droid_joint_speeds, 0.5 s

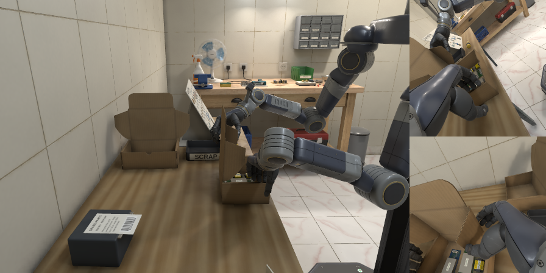R joints 46 32 -54 91 60 -54 31, 565 -83 950, 5 82 -57, 100 -7 0, 51, tips 16 10 124, 21 75 125, 4 76 125, -12 78 121, -28 78 110. L joints 20 30 -10 81 57 -109 -80, 464 146 881, 2 -21 -98, -1 98 -21, 46, tips 14 -17 124, 21 -77 125, 4 -78 125, -13 -78 121, -27 -79 109. Torso joints 586. Base. Camera 628 901 1289, 1 -95 -32, -100 -1 -1

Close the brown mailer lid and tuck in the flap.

[0.09, -0.13, 0.01, 0.14, -0.24, 0.02, 0.17, 0.52, -0.001, 0.006, 0.000, 0.000, 0.000, 0.000, 0.000, 0.000, 0.000, -0.002, -0.003, 0.003, 0.000, 0.000, 0.000, 0.00, 0.00, 0.00, 0.00, 0.00, 0.00, 0.00, 0.49, 0.000, 0.000, 0.000, 0.000, 0.000, 0.000, 0.000, 0.000, 0.000, 0.000, 0.000, 0.000, 0.000, 0.000, 0.000, 0.000, 0.000, 0.000, 0.000]
